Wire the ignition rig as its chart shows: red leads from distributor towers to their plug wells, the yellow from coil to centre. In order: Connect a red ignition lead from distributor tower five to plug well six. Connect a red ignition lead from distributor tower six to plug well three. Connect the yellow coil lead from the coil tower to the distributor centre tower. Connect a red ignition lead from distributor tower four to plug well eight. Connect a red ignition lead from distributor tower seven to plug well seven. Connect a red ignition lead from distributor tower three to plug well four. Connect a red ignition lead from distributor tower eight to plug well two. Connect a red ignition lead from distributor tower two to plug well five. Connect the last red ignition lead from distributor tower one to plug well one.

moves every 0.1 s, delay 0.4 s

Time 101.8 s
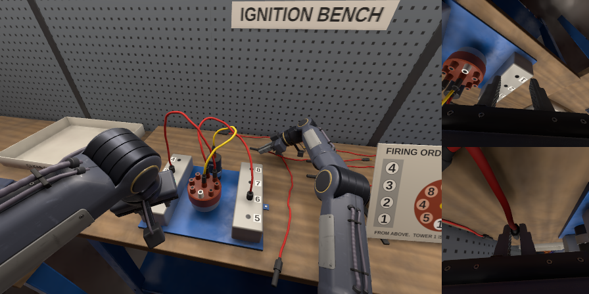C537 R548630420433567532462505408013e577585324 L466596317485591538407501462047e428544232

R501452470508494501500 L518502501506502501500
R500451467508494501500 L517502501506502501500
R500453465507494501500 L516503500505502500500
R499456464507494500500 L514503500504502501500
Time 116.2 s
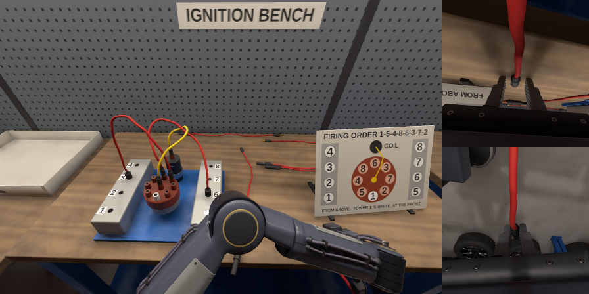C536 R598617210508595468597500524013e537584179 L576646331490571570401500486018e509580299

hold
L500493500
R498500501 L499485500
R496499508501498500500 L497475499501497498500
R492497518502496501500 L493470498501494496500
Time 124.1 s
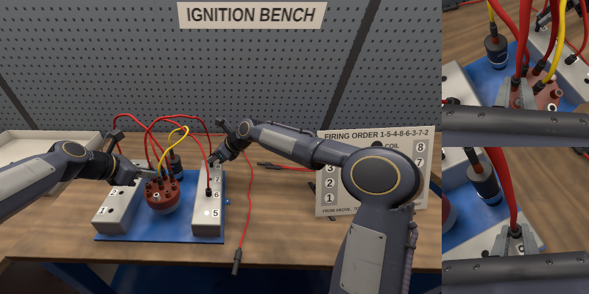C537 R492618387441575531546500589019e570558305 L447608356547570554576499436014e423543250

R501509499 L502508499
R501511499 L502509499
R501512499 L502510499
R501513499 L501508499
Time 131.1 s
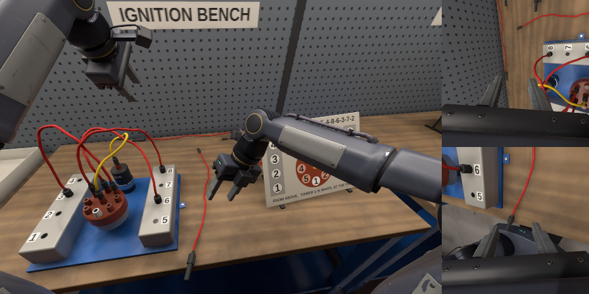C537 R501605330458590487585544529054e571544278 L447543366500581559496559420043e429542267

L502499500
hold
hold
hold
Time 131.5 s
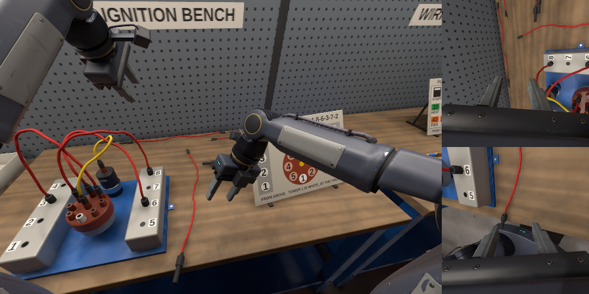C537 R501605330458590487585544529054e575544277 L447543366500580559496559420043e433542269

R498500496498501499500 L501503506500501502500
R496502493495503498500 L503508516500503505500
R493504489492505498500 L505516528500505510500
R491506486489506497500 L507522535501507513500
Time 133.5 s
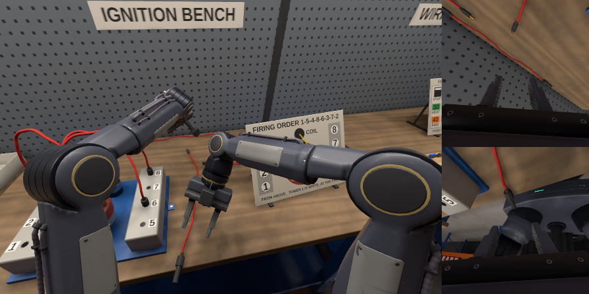C537 R485618313467578447594521472054e561548293 L456600414473572564426527438043e447553300

R484520491493505494500 L504540524497511510500
R488525492494504495500 L504540519497510508500
R493523495497503496500 L502530511498507505500
R497518497 L501522504498504502500
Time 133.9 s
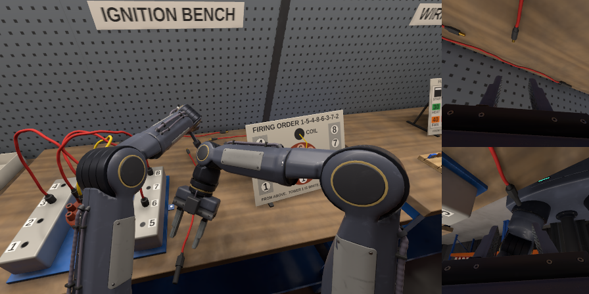C537 R477623308468573440592509462054e554551298 L458617427471571565414511450043e452563313

R500509499 L501509500
R501503499500500500500
hold
hold
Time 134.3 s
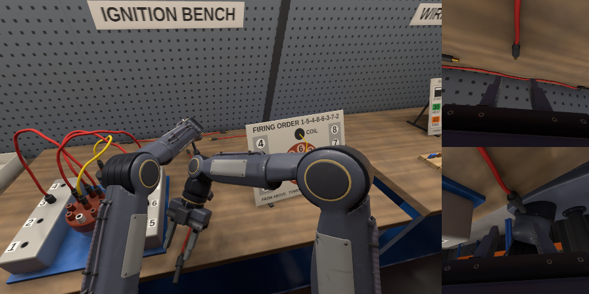C537 R473632306470571436590500457054e548555302 L459632434472570565408500461043e455574321

R501499498500498500500 L501499499500501500500
R501499498500495500500 L501499500500502500500
R502499496500491500500 L501499500500502500500
R503499496500488500500 L500499500501502500500
R504500495500486500500 L500499500
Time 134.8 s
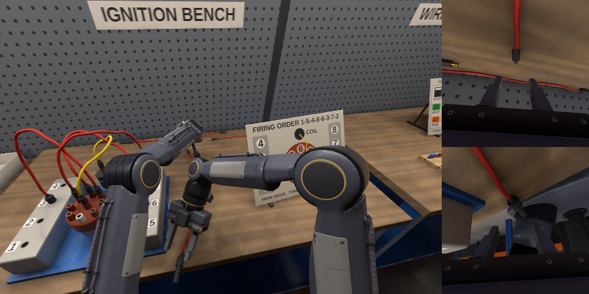C537 R473634306470571436590500457054e547556303 L459634434473571565408500461043e455575322

R503499495500487500500
R502499496500489500500 L501499499
R502499497500493500500
R502500498500496500500
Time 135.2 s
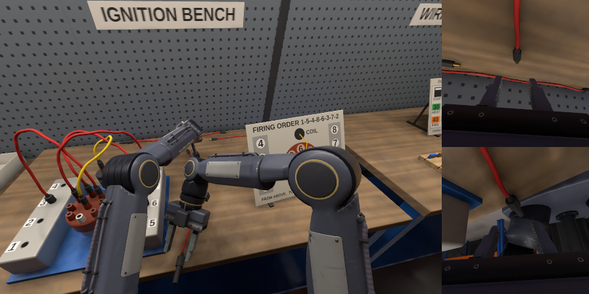C537 R474634305478571433595500468054e545557305 L460634435475571566407500464043e454575322

hold
hold
R499500499500504500500
R499500499500508500500
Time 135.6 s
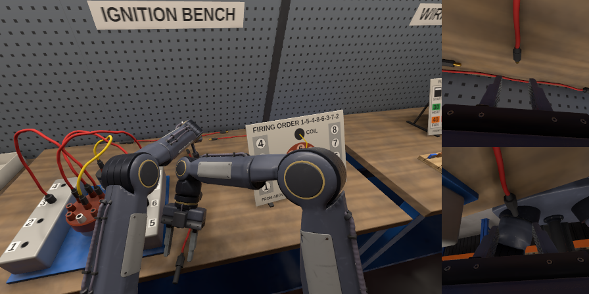C537 R474634304488571430599500483054e541559306 L460634435475571566407500464043e454575322

R498499499500513500500
R498499499500516500500
R497499500500518500500
R496499500500519500500
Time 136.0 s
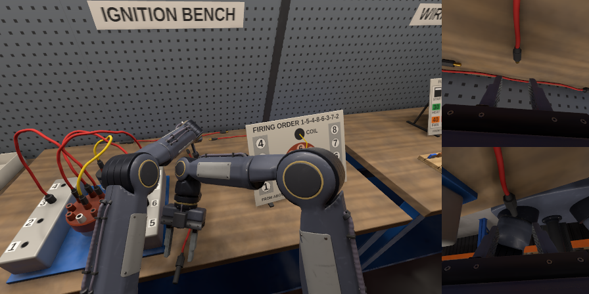C537 R474634304488571430598500483054e541559306 L460634435475571566407500464043e454575322

R497500500501519500500
R498500500501518500500
R498499500500514500500
R498499500500510500500
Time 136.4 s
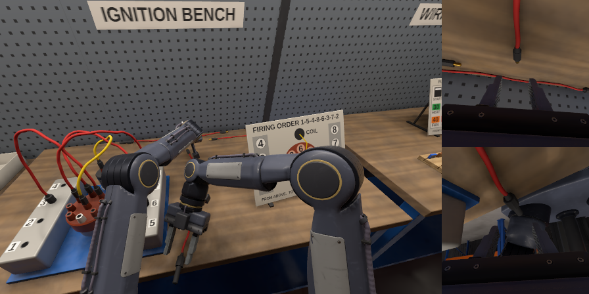C537 R473634304473570434592500462054e546556303 L459634435475571566407500464043e454575322

hold
hold
hold
R501504500500495500494 L500504499500500500494
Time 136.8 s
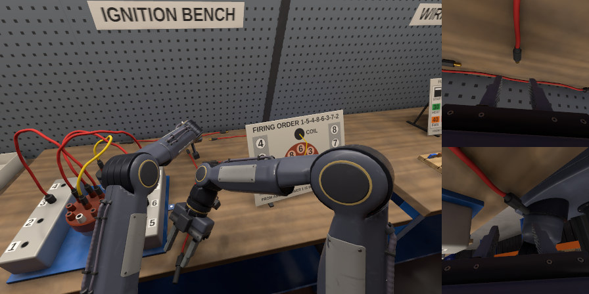C537 R472634304458571443580500440054e551552299 L459634435475570566407500464043e454575322

R502510500500490500500 L500509499
R502515502500486500500 L500515499
R502517502500485500500 L500517499
R502519501500489501500 L500519499
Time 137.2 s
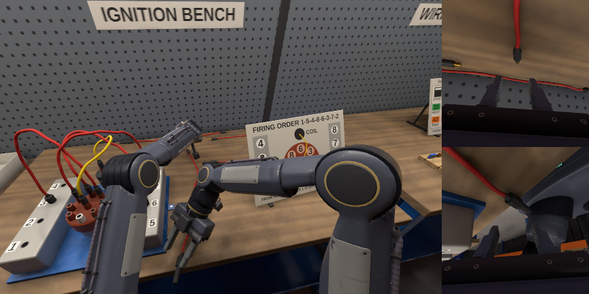C537 R472634304456571445578500437054e552552299 L459634435475570566407500464043e454575322

R501520500500494500500 L500519499
R501515499 L500515498
R500509499 L500509498
R500504499
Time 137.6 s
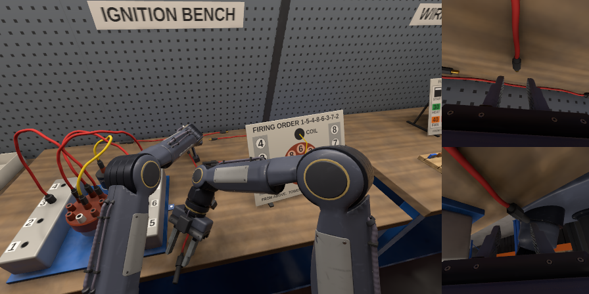C537 R472639305466571438587500451048e547556304 L459640435475571566407500464037e454576323

L501500499
hold
R501499499500500501460 L501499499500501500463
R501499499500500501460
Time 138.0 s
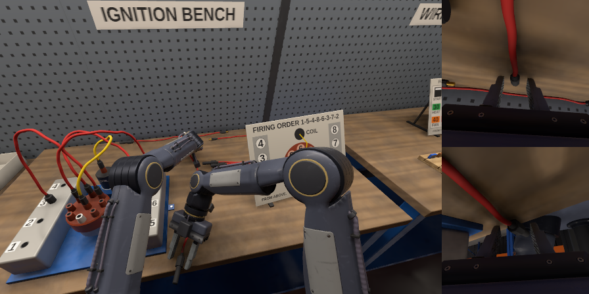C537 R473646305469571436590499456048e545559308 L459646435475571566407500464037e455578324

R500499499500500500460 L500499499500500500500
hold
hold
R501500499500500500464
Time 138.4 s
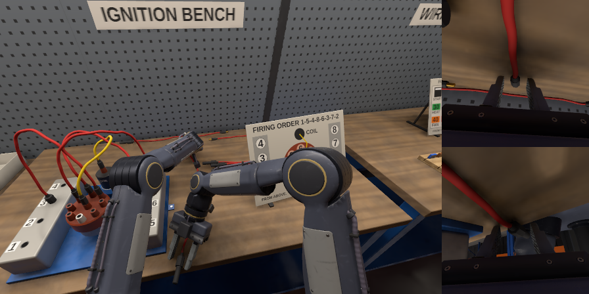C537 R473646305469571436590500456048e545560308 L460647435475571566406500465037e455578324

hold
hold
hold
hold
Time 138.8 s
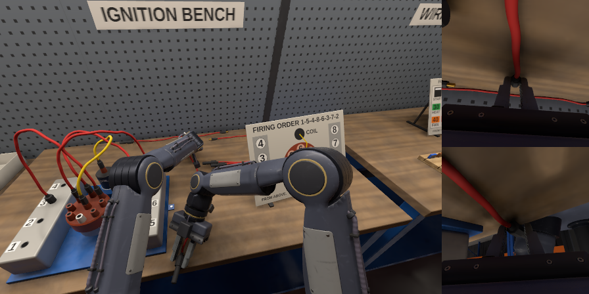C537 R472646305469571436590500456022e544560308 L459647435475571566406500465014e455578324

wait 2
R500493499 L500492499
R500485499 L500484499
R500474500502499502500 L501471497500498498500
R501469501503498504500 L503464494500495496500
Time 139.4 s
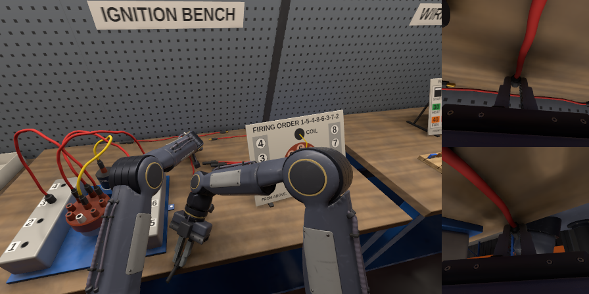C537 R473646305469571436590500456013e545560308 L460647435475571566406500465014e455578324

R501469504504497507500 L505458488500491492500
R502473507504496509500 L507457482500488489500
R503478510505495509500 L508456475501486488500
R503483511506495508500 L508459470501486488500
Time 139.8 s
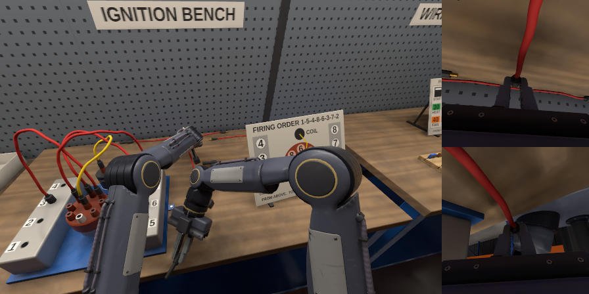C537 R473639306468571437590502457013e546557305 L460639434475571566407502463014e454576323

R503487512508494508500 L508460467501486487500
R503489513509493508500 L506462465501486487500
R502490513511492509500 L503464463501486487500
R502490512513491509500 L501465461501486487500
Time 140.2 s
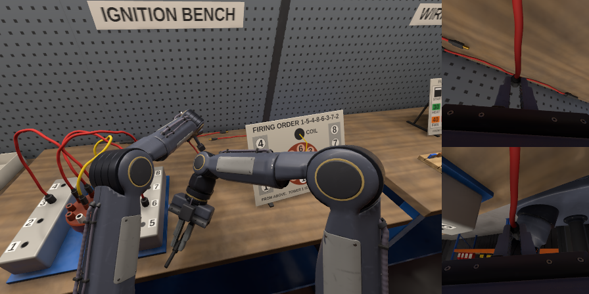C537 R473629309464571440592515463013e551554302 L463621426475574562416516448014e454568317

R501490511514491509500 L500467460501486487500
R500490510515491509500 L498469461501486488500
R499490510515490509500 L497470460501485487500
R499490509514491508500 L495473459501486488500
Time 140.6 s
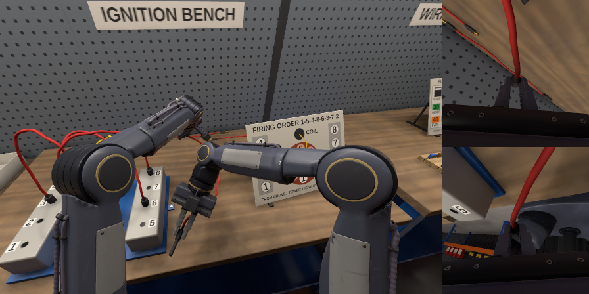C537 R474624315461574446592531476013e554553301 L465606412478577559433532433014e451556305

R499490510514491508500 L495473457502485487500
R499490508515491508500 L495474457502486487500
R498489508515491508500 L496474457502486487500
R498489508515491508500 L497474456502486488500
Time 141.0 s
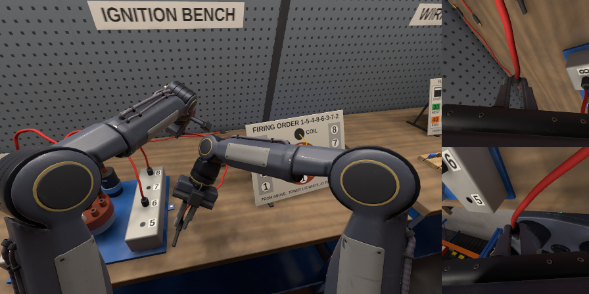C537 R474620320457579456589546497013e557551298 L464593396480580557456544422014e446548292

R497489509514491507500 L500474455502486488500
R497490509514491507500 L501475454502486487500
R497490509515491507500 L503475453502486487500
R497490508515491507500 L504475452502486487500
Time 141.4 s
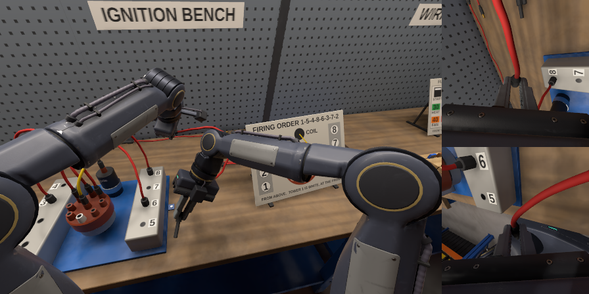C537 R473616324453582467582554518013e560550296 L462582378483581556481553417014e439542276

R497489508515491507500 L506475451502485488500
R497490508514492506500 L507476453502486488500
R497490509514492506500 L508477453502486488500
R496489509514492506500 L508477452503486487500
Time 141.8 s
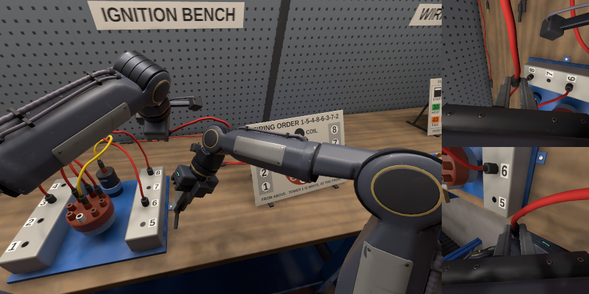C537 R472612328448582478572556540013e563549293 L462572359487582556509557418014e432541262

R495489510514492506500 L507480455503486487500
R495489510514491505500 L505482457503486487500
R494489511514492505500 L502485460502486487500
R494488511514492505500 L498488462502486487500
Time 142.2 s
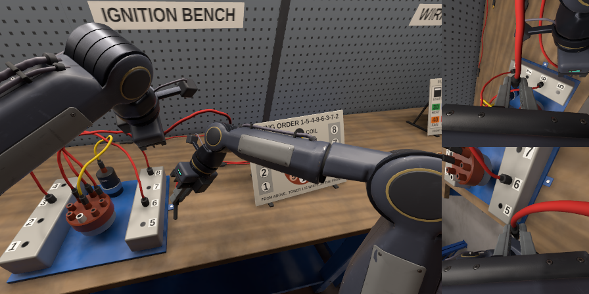C537 R471608332443581488561552560013e565548292 L465562340490582557535556425014e424543252

R493487512513492504500 L493493467503486487500
R492487513513492504500 L487497472503486488500
R490487513512492504500 L479503479503487488500
R489486514512492504500 L471508483503486487500e476519477
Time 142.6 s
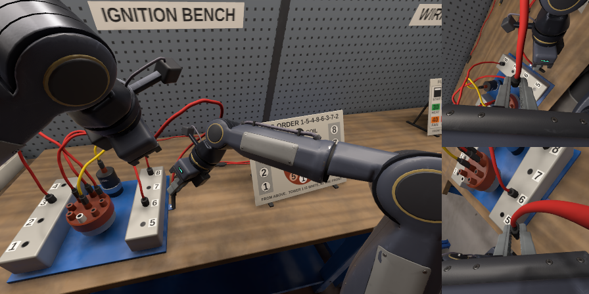C537 R468604336437578497549543576013e567548291 L466556323494581559560550437014e417546246

R488485515512492503500 L464515490503486487500
R487486515512492502500 L459519496503487487500
R487487515511493502500 L456523502503488488500
R487489514509494502500 L455525506503488488500
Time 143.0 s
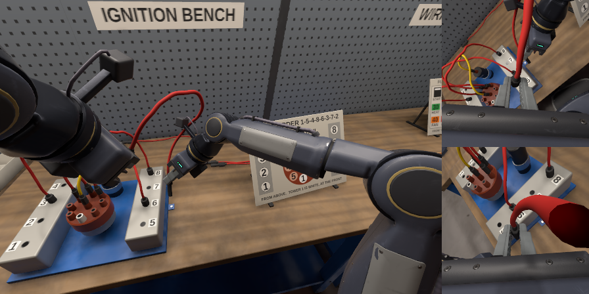C537 R464599342433574503537531588013e566549293 L460556312496578562579540454014e410550239

R487491513509494501500 L455528509503489489500e485527475
R487493512508494500500 L456529511503489489500e487526478
R487496511507494500500 L459529514503489489500e491522481
R487500511507495500500 L462530516503488489500e495518482
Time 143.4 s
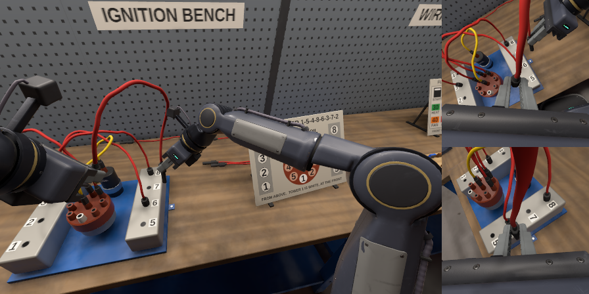C537 R459593349430571507526517595013e563551298 L442564312499576565592526471014e401561226

R485507509506495499500 L470531517504489490500e497514487
R484514506505496498500 L478531518503491491500e498509492
R483523504503498499500 L489532519502494494500e499503498
R482528503502499500500 L497532519e500498502
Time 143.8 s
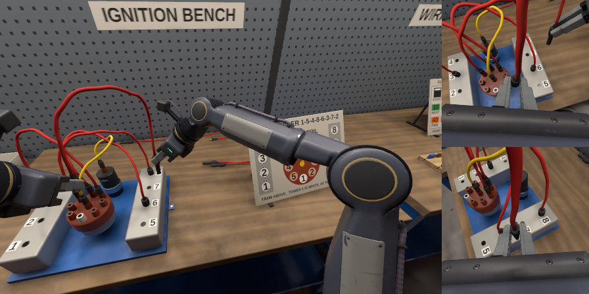C537 R453591354429570508518507598013e558554302 L424577317501574568599511487014e396571217

R483532502 L501531519501499500500e500495506
R483530501 L501530518
R486524501 L501524514
R490517500 L502516509
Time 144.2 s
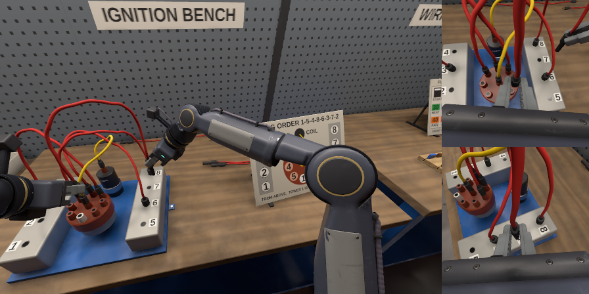C537 R446599357430571509513501599013e552557307 L416591325501571570600500499014e395575213

R496508499 L502507504
hold
R501499499
hold
